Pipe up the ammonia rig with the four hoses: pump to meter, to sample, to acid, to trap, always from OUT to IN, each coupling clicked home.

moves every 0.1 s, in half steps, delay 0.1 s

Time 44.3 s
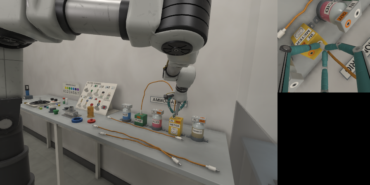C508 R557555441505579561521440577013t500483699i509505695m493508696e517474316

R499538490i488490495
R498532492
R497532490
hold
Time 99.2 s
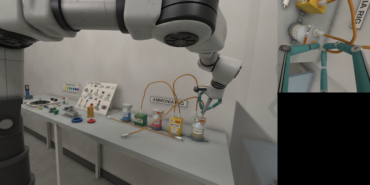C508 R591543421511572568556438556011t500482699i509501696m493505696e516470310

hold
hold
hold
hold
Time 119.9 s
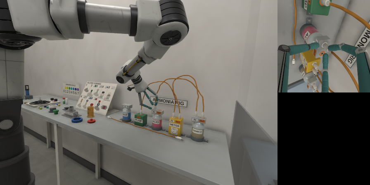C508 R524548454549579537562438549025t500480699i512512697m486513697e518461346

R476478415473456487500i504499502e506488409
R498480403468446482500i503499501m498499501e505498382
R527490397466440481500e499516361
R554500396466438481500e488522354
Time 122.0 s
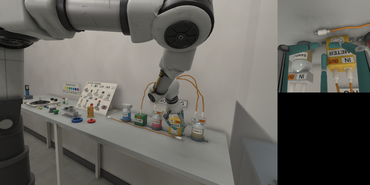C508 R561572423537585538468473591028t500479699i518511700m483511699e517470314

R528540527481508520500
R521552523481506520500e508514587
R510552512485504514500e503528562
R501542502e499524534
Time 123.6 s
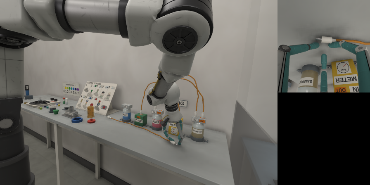C508 R554584410527593526475481595028t500480700i518510699m483511699e516473312

R471500464i501500501
Rt500497500
R492500494i500500501
Rt500497500
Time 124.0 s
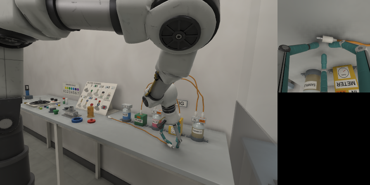C508 R549584403527593526475481595029t500479700i518510700m483511699e514473305

hold
R498500499i501500500
R501498502
R504490505t500499501
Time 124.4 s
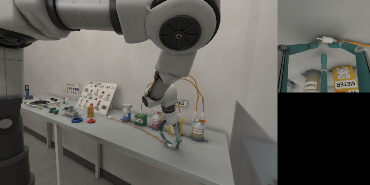C508 R549584403527593526475481595029t500478699i517511700m483511699e514473305

R504474507e503484503
R502458508502502499500e501480498
R493456506503512503500t500502500e497486490
R488462508506524507500t500502499e499492496
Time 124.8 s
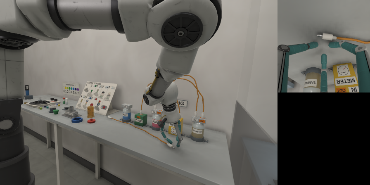C508 R550581404527593526475481595030t500477700i518510700m483511699e515471306

R470470519508538512500e503494510
R451470534511548516500e505500519
R424464554512554520500e510498535
R403462569512556520500
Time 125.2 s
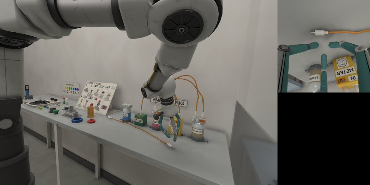C508 R546575407526593525495476597029t500479699i518510700m483511699e515470306

R387462579512554520500
R380464585511550518500
R379468588509546516500e513502584
R379470588508544514500e510504595
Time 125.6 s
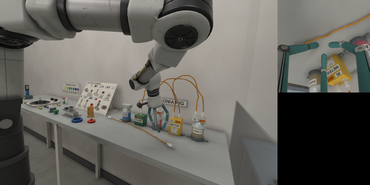C508 R529570420523595523528471591029t500479699i518510700m483511699e517470317

R380472590508544514500e506500604
R380476590508542514500
R380478591508540512500
R380480591506540513500
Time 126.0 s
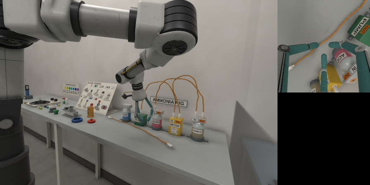C508 R508565435521595522553470579029t500479699i518510700m483511699e519471335

R381482593506540513500e480510622
R381484593506540513500e473510620
R381486595508540512500e463512622
R383490595508540512500e455520621
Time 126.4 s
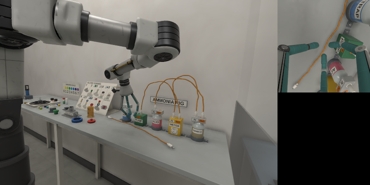C508 R488562451519596520573473563029t500479699i518510700m483511699e515473357

R384494599506542513500e446522621
R387498600506544513500e439526617
R390500603506546513500e430526615
R394508604508550514500e424532606
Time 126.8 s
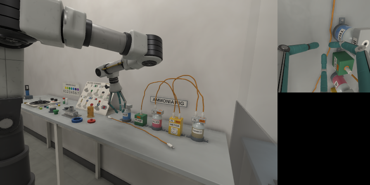C508 R468561468516597519588477542029t500479699i518510700m483511699e506476379

R403516606508554514500e416538600
R414526603506558515500e411544591
R436534590506554515500e422542571
R460536573506544513500
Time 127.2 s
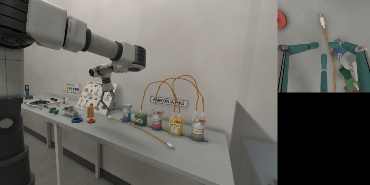C508 R451564486514598517598484511029t500479699i518510700m483511699e492482398

R483534552504528507500
R498530536
R501520518
R500510508502500499500
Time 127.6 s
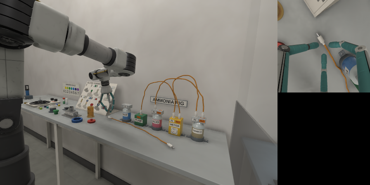C508 R446571497512598516599490491029t500479699i518510700m483511699e482487405

hold
hold
hold
R502504514
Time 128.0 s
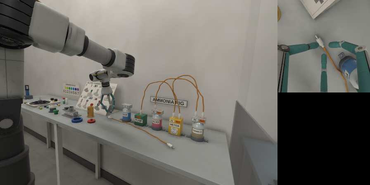C508 R447572498512598517599490490029t500479699i518510700m483511699e481488406

R507512527502498499500
R510524535
R510534535502496499500
R507544525
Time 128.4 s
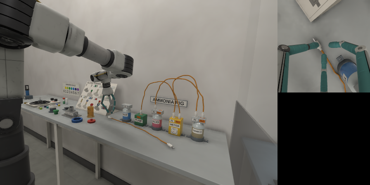C508 R448574502512598517599490491029t500479699i518510700m483511699e479489407

R502548516
R500544506e483518507
R498534501
R495518495
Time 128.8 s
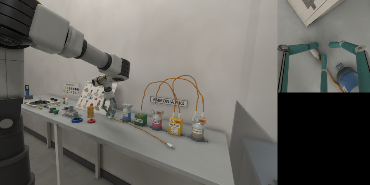C508 R449582505511598518599490492029t500479699i518510700m483511699e475493409

R490508488
R483500478m499499500
R477500469
R473500462
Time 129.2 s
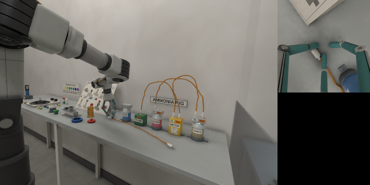C508 R448584503512598518599490492028t500480699i518510700m483511699e477494407

R470500460
R470500459t500499501m498500501
R470500459
R472500458m497500501e515500487
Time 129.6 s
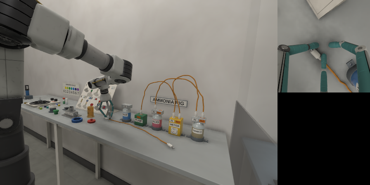C508 R444584497512598518599490492028t500480699i518510700m483510699e479495405

R473500462
R480500474
R488502487
hold
